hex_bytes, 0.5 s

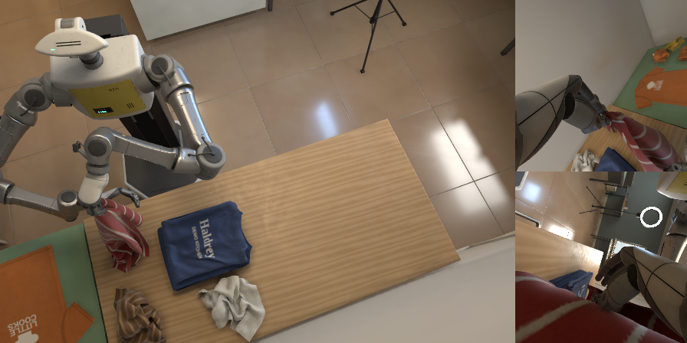R -496 1481 358, 76 46 -47, 52 0 85, 25, tips 15 30 134, 25 72 135, 6 70 136, -11 72 131. L -511 1177 288, -7 97 -25, 26 26 93, 0, tips 17 -40 134, 23 -54 135, 6 -48 133, -11 -51 131. Base. Camera 2459, 0 94 33, 100 0 0

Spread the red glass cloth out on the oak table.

7FE7D87FE800800800E7180F84D80080079880180079D800801797801800800800800800800FED800800800800800800800800800800800800800800800
